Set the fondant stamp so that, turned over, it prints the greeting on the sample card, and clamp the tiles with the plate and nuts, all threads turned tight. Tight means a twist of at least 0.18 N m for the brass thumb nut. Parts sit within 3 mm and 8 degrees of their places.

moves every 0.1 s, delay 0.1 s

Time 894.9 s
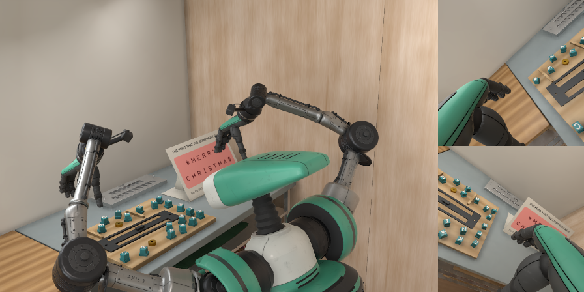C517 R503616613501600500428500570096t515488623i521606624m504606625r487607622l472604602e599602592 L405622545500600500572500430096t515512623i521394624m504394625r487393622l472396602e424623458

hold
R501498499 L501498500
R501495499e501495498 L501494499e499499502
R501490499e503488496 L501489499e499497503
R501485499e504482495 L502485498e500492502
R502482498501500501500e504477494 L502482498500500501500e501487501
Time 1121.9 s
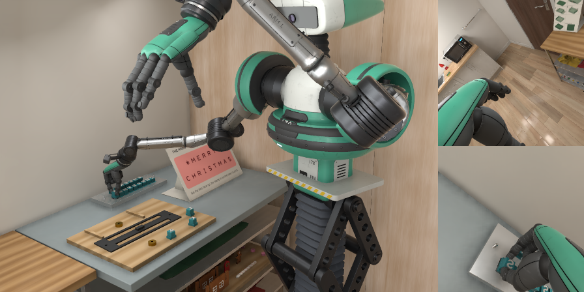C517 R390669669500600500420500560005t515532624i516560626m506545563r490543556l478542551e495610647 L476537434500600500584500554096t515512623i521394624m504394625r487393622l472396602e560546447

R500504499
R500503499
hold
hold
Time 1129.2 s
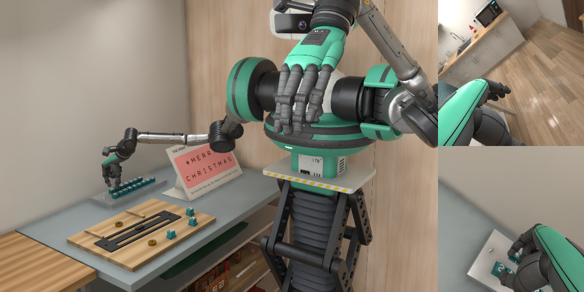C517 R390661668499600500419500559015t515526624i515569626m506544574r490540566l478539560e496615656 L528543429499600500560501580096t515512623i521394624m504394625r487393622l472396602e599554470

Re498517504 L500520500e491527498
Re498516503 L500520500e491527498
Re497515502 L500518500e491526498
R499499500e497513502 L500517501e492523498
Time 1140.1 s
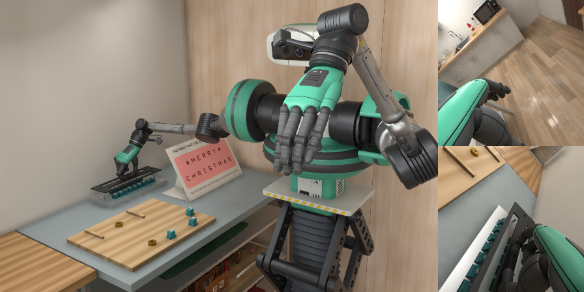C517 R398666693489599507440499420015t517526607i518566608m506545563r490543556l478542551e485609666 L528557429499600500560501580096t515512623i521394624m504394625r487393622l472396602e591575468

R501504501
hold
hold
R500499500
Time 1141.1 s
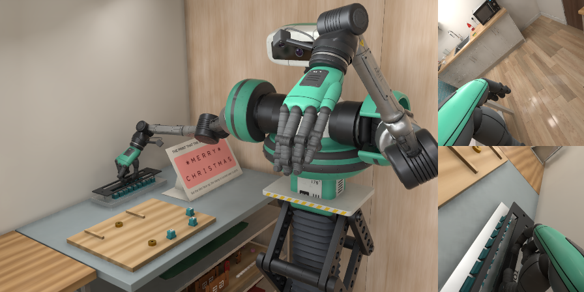C517 R399669693488599508440499420015t517526607i518566608m506545563r490543556l478542551e485610666 L528557429500600500560501580096t515512623i521394624m504394625r487393622l472396602e591575468

R503503499
R501505499
R500505500
R500505500
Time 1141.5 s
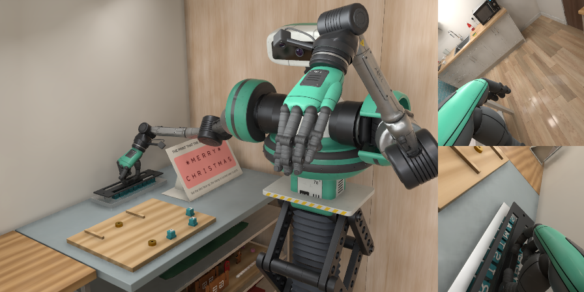C517 R401670693488599507439498421015t517526607i518566608m506545563r490543556l478542551e487612666 L528557429499600500560501580096t515512623i521394624m504394625r487393622l472396602e591575468

R500505500
R500504500
R500502500
hold
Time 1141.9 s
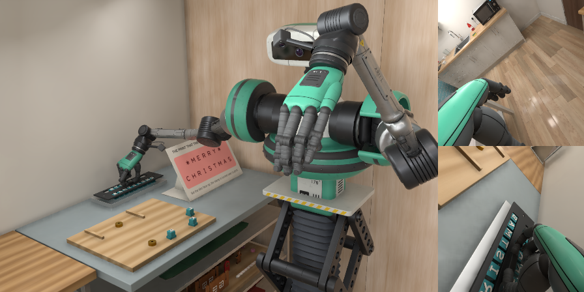C517 R400673693488599507439498421015t517526607i518566608m506545563r490543556l478542551e486612665 L528557429499600500560501580096t515512623i521394624m504394625r487393622l472396602e591575468

hold
hold
R501503500
R501506500
R501507500
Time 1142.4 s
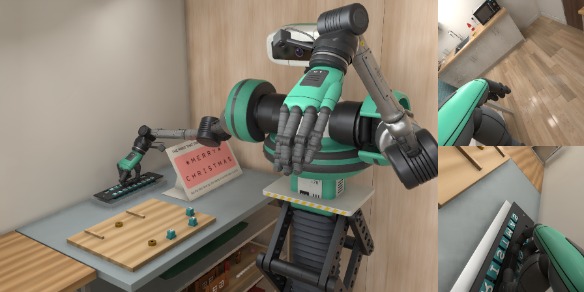C517 R400673693488599507439498421015t517526607i518566608m506545563r490543556l478542551e486612665 L528557429499600500560501580096t515512623i521394624m504394625r487393622l472396602e591575468

R500506500
hold
hold
hold
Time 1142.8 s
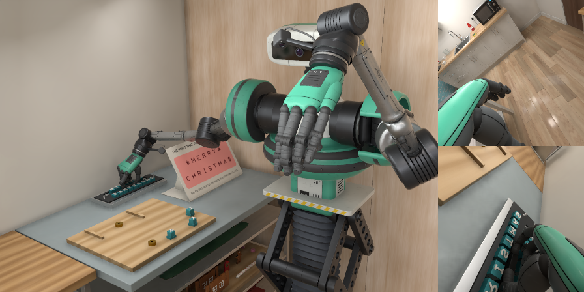C517 R400675693487599507439498421015t517526607i518566608m506545563r490543556l478542551e485613664 L528557429499600500560501580096t515512623i521394624m504394625r487393622l472396602e591575468

hold
Rt500504499i501495498
Rt499500500i500499500
Rt500499500i500501500
Rt500498500i500502500
Rt500497500i500503500
R500501500t500496500i500503500
Rt499496500i499504500
R500501500
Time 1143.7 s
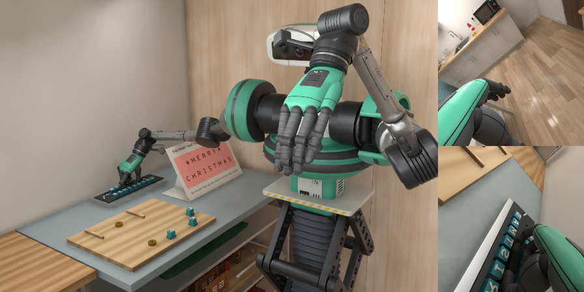C517 R400676693488599507439498421019t516523606i518569607m506545563r490543556l478542551e485613664 L528557429499600500560501580096t515512623i521394624m504394625r487393622l472396602e591575468

Rt500497501i499503501
hold
hold
R500488501t501499500
R499475499t501501500m500498512r501497510l501497509
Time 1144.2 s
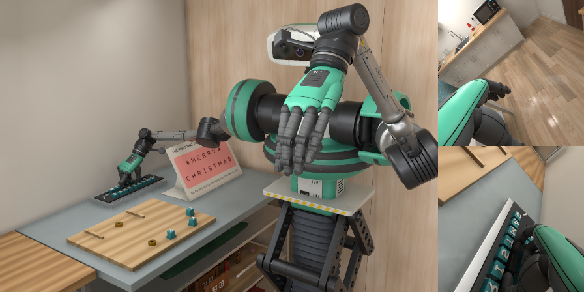C517 R400676693488599507439498421024t516520607i517572607m506545563r490543556l478542551e485613664 L528557429499600500560501580096t515512623i521394624m504394625r487393622l472396602e591575468

R496468490500503500500i500498499m500498511e516495512
R494471483499506499500t500504499i500495498m500500507r500499506l501499505
R495482485499505499500t500502500i499500500m500501503r500500502l500500502
Rt500501500i500502501r500500501
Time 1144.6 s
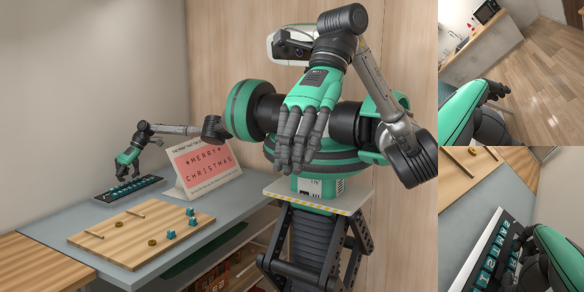C517 R399665689489599508436499423021t517521607i517570607m506543573r490540565l479539559e490611668 L528557429500600500560501580096t515512623i521394624m504394625r487393622l472396602e591575468

R499499499
hold
hold
hold
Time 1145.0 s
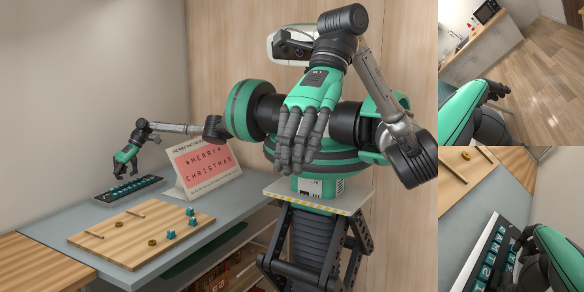C517 R398663688489599507435498424021t517522607i517572608m506544575r490540566l479539560e491611668 L528557429500600500560501580096t515512623i521394624m504394625r487393622l472396602e591575468

hold
Rt501498504i499503506m500500504
Rt501489513i500514514m499503520
Rt501479517i501526516m498524542
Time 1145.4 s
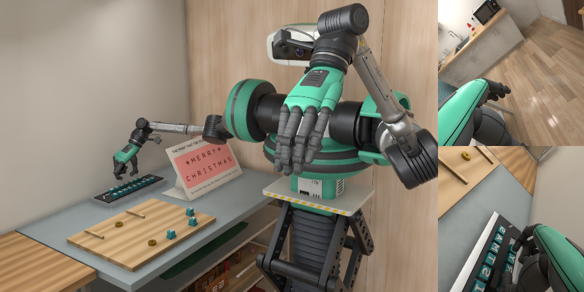C517 R399663688489599507435498424024t517520609i516575612m506543578r490540566l479539560e491611668 L528557429499600500560501580096t515512623i521394624m504394625r487393622l472396602e591575468

R500500500t499473512i506526509m499548543
Rt500477503i506516501m501556526
Rt498488499i505506499
Rt498495498m501518500
